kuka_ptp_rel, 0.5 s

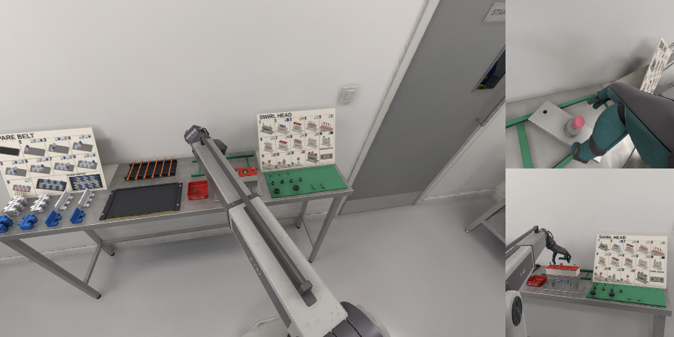R joints -17 89 311 -35 -74 84, 900 166 93, 12 8 -99, 53 -85 0, 76, tips 15 2 122, 24 93 122, 6 93 123, -8 32 79, -18 33 70. Torso joints 680. Base. Head -12 43. Camera 36 155 786, 72 -15 -68, -21 -98 0

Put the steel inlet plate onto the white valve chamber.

PTP_REL {A1 -0.13, A2 -3.59, A3 8.9, A4 -0.68, A5 2.85, A6 2.29}
GRIP(61.2)
SET_thumb({thumb_x 1.0, thumb_y 12.9, thumb_z 0.0})
SET_index({index_x -1.0, index_y -6.2, index_z 0.5})
SET_middle({middle_x 0.0, middle_y -6.1, middle_z 0.0})
SET_ring({ring_x 0.0, ring_y -0.9, ring_z -1.6})
SET_little({little_x 0.7, little_y -0.2, little_z -1.5})
